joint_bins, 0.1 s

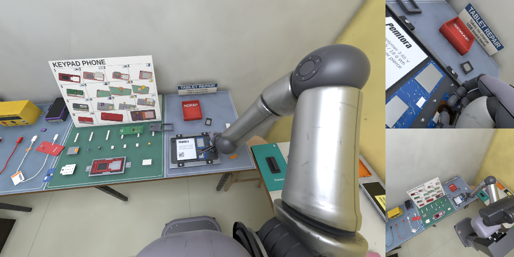R joints 127 18 13 127 23 36 -33, 435 -126 837, -5 4 -100, 100 -5 -5, 5, tips 15 27 90, 15 52 91, 5 37 62, -8 34 56. Torso joints 780. Base. Camera 122 -9 1442, 57 -6 -82, -11 -99 0

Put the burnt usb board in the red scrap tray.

127 128 128 128 128 128 128 16 128 128 128 128 128 128 128 128 128 128 128 128 128 128 128 128
